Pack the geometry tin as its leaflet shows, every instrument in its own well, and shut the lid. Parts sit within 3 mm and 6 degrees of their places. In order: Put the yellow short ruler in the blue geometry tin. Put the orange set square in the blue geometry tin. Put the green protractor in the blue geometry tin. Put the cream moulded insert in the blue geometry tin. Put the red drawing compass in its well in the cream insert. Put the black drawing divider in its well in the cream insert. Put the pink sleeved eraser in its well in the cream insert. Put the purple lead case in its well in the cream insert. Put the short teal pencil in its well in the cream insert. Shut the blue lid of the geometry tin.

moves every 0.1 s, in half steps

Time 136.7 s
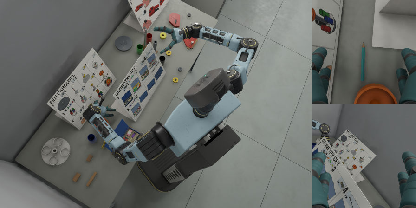C570 R532790449406508468467459585112t519434631i519566631m481566631r481434631e645764426 L454873374520588544591500459112t519565631i519435631m481435631r481565631e494811295

L502504501493500504500t500488500i500512500m500512500r500489500
L502508501486502506500t500488500i500512500m500512500r500489500
L503516503474502512500t500488500i500512500m500512500r500489500
L503522505465502515500t500489498i500511498m500511499r500490499
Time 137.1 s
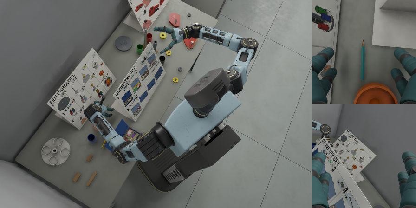C570 R532790449406508468467459585112t519434631i519566631m481566631r481434631e645764426 L454874374518590540591500459090t519553631i519447631m481446631r481554632e494810296

L502526507459502520500t500488492i500512493m500511494r500490497
L502530507457502521500t500486486i500513487m500512488r500489490
L500532506456502523500t500485484i500516483m500517483r500484484
L502534507459502522500t500488487i500513486m500514485r500485484
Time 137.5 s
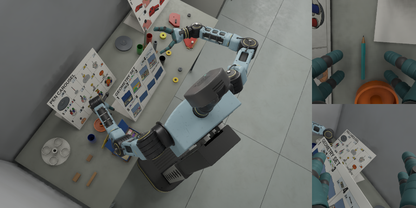C570 R532790450406508468467459585112t519434631i519566631m481566631r481434631e645764426 L454880375507599514591500457052t519533618i519465620m481464621r481538623e492808305

L499536504469502516500t500491491i500510490m500511489r500488487
L501536502481502509500t500492495i500508494m500508493r500491491
L501532498t500491498i500508496m500508496r500492495
L501526496t500495499i500508498m500509498r500491497
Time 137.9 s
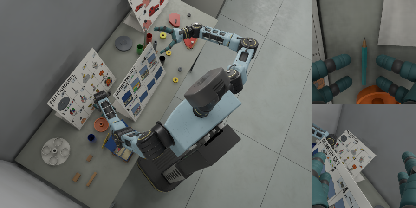C570 R532790450406508468467459585112t519434631i519566631m481566631r481434631e645764426 L454886376501600500590499457028t519521609i519477610m481476610r481524610e491806314

L499520496t500496500m500506499r500496499
L501516496t500499500i500501500m500501500r500499500
L501512498t500496499i500504498m500504498r500496498
L501510498t500499500i500501500m500501500r500497500
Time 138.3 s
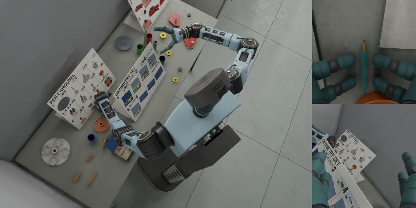C570 R532790449406508468467459585112t519434631i519566631m481566631r481434631e645764426 L454889376500600500590500457020t519518609i519481609m481481609r481520609e491805315

L501506498t500498499i500504498m500504498r500496498
Lt500501501i500500501m500500501r500499501
hold
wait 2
Lt500495500i500505500m500505500r500495500
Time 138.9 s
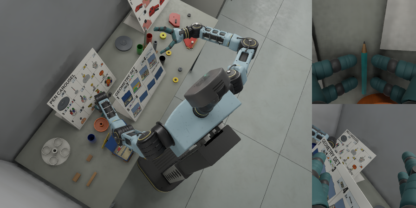C570 R532790450406508468467459585112t519434631i519566631m481566631r481434631e645764426 L454890376500600500590500457017t519516609i519483609m481483609r481517609e491805316

hold
Lt500495500m500505500r500495500
Lt500495500i500505500m500505500r500495500
Lt500495500m500505500r500495500
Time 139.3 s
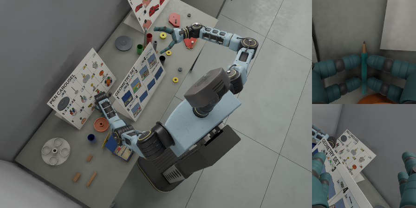C570 R532790450406508468467459585112t519434631i519566631m481566631r481434631e645764426 L454890376500600500590500457006t519511609i519488609m481488609r481512609e491805316

Lt500495500i500505500m500505500r500495500
Lt500501500i500501500m500501500r500499500
Lt500499499i500502498m500502498r500498498
Lt500498498i500504497m500503497r500497497
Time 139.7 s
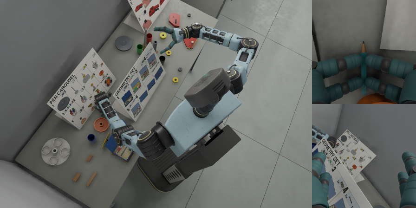C570 R532790450406508468467459585112t519434631i519566631m481566631r481434631e645764426 L454890376500600500590500457001t519508609i519491609m481491609r481509609e491805316

Li500503497
Li500503498
L501496496
L501490496
L501478498
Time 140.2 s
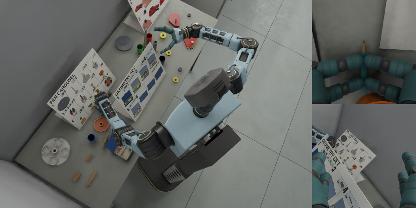C570 R532790450406508468467459585112t519434631i519566631m481566631r481434631e645764426 L454889376500600500590500457000t519507608i519492608m481492608r481508608e491805315

L501466498
L499452489
L499438475499500502500t500498498i500503498m500503498r500497498
L498430456i500504498m500504498r500496498
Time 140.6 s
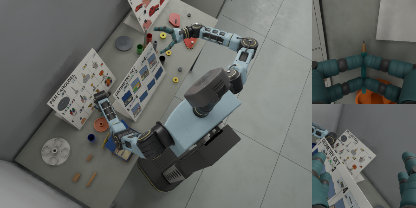C570 R532790450406508468467459585112t519434631i519566631m481566631r481434631e645764426 L454881374499600500590501456000t519507608i519492608m481492608r481507608e491807311

L495430441
L495434428
L493440421498502501500m500504497
L495442420
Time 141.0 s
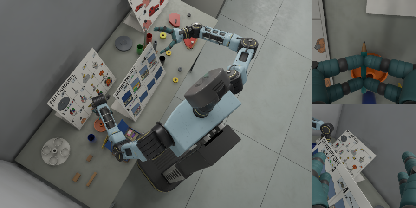C570 R532790449406508468467459585112t519434631i519566631m481566631r481434631e645764426 L453871363498600500590502456000t519507608i519492608m481492608r481507608e492809298

L499442419498502501500
L508442419499502502500
L518444420
L529446423
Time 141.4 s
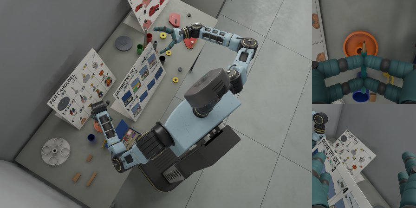C570 R532790449406508468467459585112t519434631i519566631m481566631r481434631e645764426 L454861350497600500589503455000t519507608i519492608m481492608r481507608e493809284

L539448426498502499500
L548450430498502499500
L557452435498502501500
L564458439499502502500
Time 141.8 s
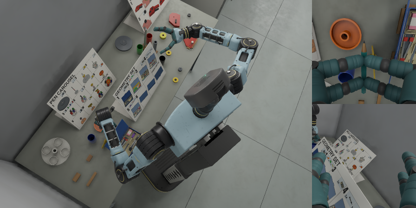C570 R532790449406508468467459585112t519434631i519566631m481566631r481434631e645764426 L462853339496600500589504454000t519507608i519492608m481492608r481507608e497808272

L570462442
L574474441500502500500
L575490440
L573512439500502500500
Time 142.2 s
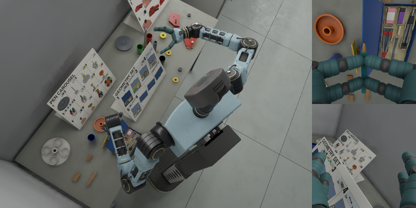C570 R532790449406508468467459585112t519434631i519566631m481566631r481434631e645764426 L474849330494600501588505453000t519507608i519492608m481493608r481507608e504805260

L566532439500502500500
L558548441502502501500
L549560443
L541570447
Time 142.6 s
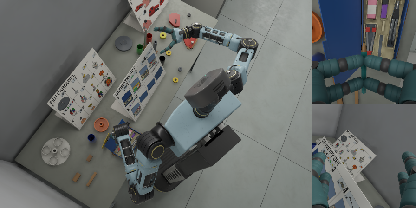C570 R532790449406508468467459585112t519434631i519566631m481566631r481434631e645764426 L484857321494600502588506453000t519507608i519492608m481493608r481507608e514800249

L536578452500502500500
L531578457502502501500
L523576461
L520564466502502501500
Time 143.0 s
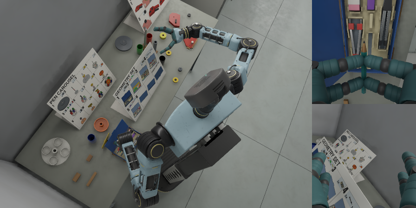C570 R532790449406508468467459585112t519434631i519566631m481566631r481434631e645764426 L488868315494600502587506452000t519507608i519493608m481493608r481507608e520796245

L514552473
L509534482
L505518489
hold
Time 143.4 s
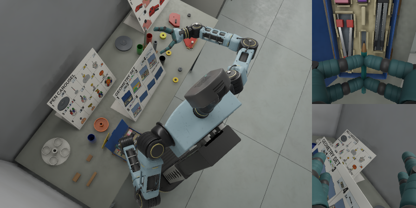C570 R532790449406508468467459585112t519434631i519566631m481566631r481434631e645764426 L490876311494600503587507451000t519507608i519493608m481493608r481507608e521795244

hold
L501500498
L501500498502500501500
hold
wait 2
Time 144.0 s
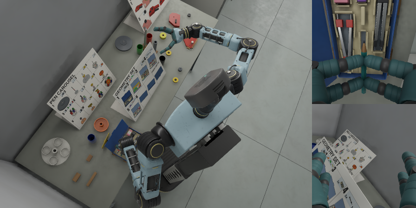C570 R532790449406508468467459585112t519434631i519566631m481566631r481434631e645764426 L490876311494600503587507451000t519507608i519493608m481493608r481507608e522794243

L497520503
L494540507
L494550507
L497546503
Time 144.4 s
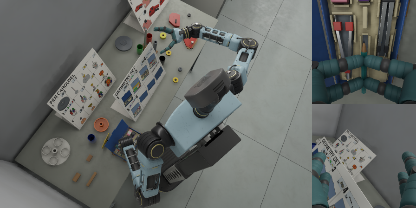C570 R532790449406508468467459585112t519434631i519566631m481566631r481434631e645764426 L489882313494600503587507451000t519507608i519493608m481493608r481507608e521797246

L500536500
L501526498
L501514498
L501506498
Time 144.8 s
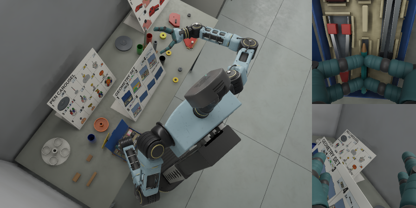C570 R532790449406508468467459585112t519434631i519566631m481566631r481434631e645764426 L489886313494600503587507451000t519507608i519493608m481493608r481507608e521799248

hold
hold
hold
Lt500499500i500502499m500502499r500498499
Lt500501500i500501500m500501500r500501500
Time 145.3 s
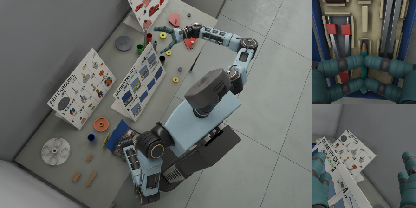C570 R532790450406508468467459585112t519434631i519566631m481566631r481434631e645764426 L489886313494600503587507451000t519507608i519492608m481492608r481507608e521799248

Lt500502500i500498500m500498500r500502500
Lt500503500i500497500m500497500r500503500
Lt500503500i500496500m500496500r500503500
Lt500502501
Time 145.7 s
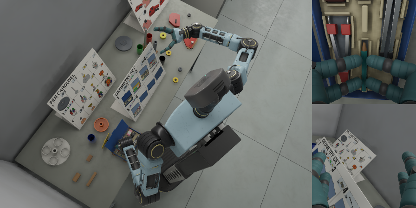C570 R532790449406508468467459585112t519434631i519566631m481566631r481434631e645764426 L489886313494600503587507451004t519510608i519490608m481490608r481510608e521799248

L501496498i500498501m500498501r500502501
L501488498t500501501
L503470497
L505452495
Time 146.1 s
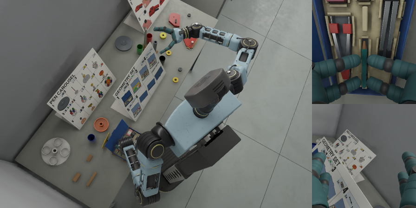C570 R532790450406508468467459585112t519434631i519566631m481566631r481434631e645764426 L489883313494600503587507451007t519512609i519488609m481488609r481512609e521798247

L508442494
L510444492
L508458492
L505476495
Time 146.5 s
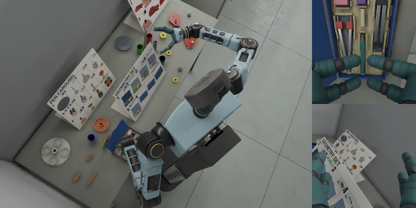C570 R532790449406508468467459585112t519434631i519566631m481566631r481434631e645764426 L491875312494600503587507451007t519512609i519488609m481488609r481512609e522795244

L503490497
hold
hold
hold
L493472511t500512500i500488500m500488500r500512500
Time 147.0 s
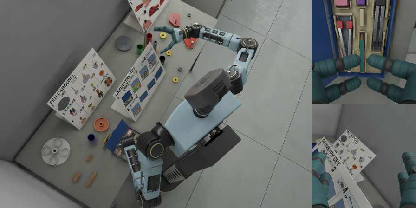C570 R532790449406508468467459585112t519434631i519566631m481566631r481434631e645764426 L491874312494600503587507451008t519512609i519488609m481488609r481512609e522794243

L483442524t500522507i500477508m500477508r500523508
L469410537501500498500t500527518i500472520m500472520r500528520
L459392543502500494500t500519518i500479518m500479518
L447382542509502488500
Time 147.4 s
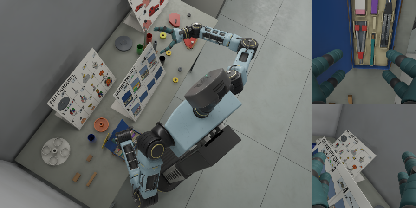C570 R532790449406508468467459585112t519434631i519566631m481566631r481434631e645764426 L487862317495600504587506452062t519540626i519462626m481462626r481538626e519796245

L437382533519502482500t500503504i500495504m500495504r500505504
L431406516539502471500r500502501
L433436502559502460500t500501500
L452476495573502452500
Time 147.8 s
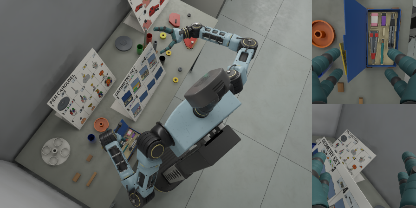C570 R532790450406508468467459585112t519434631i519566631m481566631r481434631e645764426 L476845322513596526587501451070t519543629i519457629m481457629r481543629e514797246

L474508497580502451500e540514513
L493526502569500459500e539522523
L502532507556498470500e531522525
L505522505534498482500
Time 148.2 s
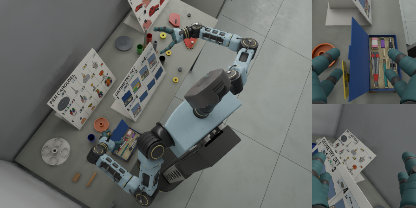C570 R532790449406508468467459585112t519434631i519566631m481566631r481434631e645764426 L475848323533574559587500451070t519543629i519457630m481457629r481543629e520799249

hold
hold
hold
L503500497
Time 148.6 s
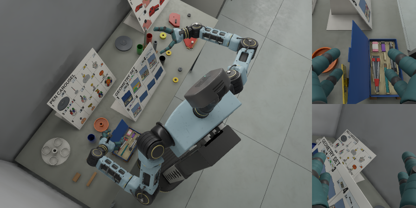C570 R532790449406508468467459585112t519434631i519566631m481566631r481434631e645764426 L475849323534571562587501451070t519543629i519457630m481457630r481543629e521800250

hold
L503516497
L501542496499500498500
L506556491
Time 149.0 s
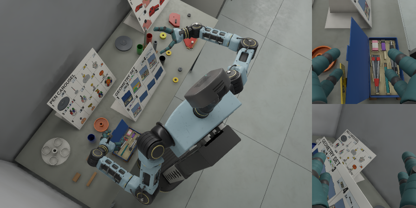C570 R532790449406508468467459585112t519434631i519566631m481566631r481434631e645764426 L475853323535571562587500451070t519543629i519457630m481457630r481543629e521800250

L514548487
L526526480500498500500
L538502475
L550486470
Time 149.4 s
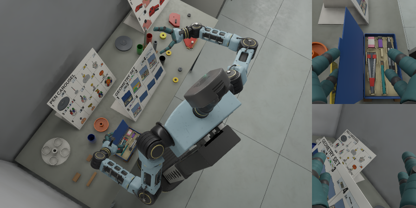C570 R532790449406508468467459585112t519434631i519566631m481566631r481434631e645764426 L479857320534571562588500452070t519543629i519456629m481456630r481543629e524800250

L557484468
L559488464
L559496464m500502500
L559504464
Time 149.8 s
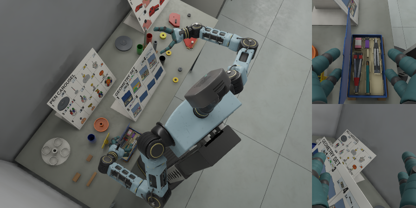C570 R532790449406508468467459585112t519434631i519566631m481566631r481434631e645764426 L489855315534571562588500452070t519543629i519457630m481457630r481543629e533795246

L561512465m500501500
L559520466
L557528468
L552536469
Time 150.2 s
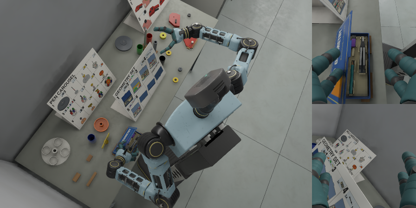C570 R532790449406508468467459585112t519434631i519566631m481566631r481434631e645764426 L499859310534571562588500452070t519543629i519457630m481457630r481543629e542790245

L547544471
L540550476
L535556478
L528556481
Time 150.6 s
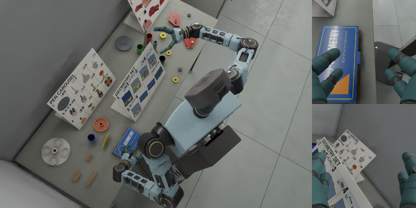C570 R532790449406508468467459585112t519434631i519566631m481566631r481434631e645764426 L505867306534570562588500452070t519543629i519457630m481457630r481543629e546789245

L523556485
L515550490
L508540494
L504526495
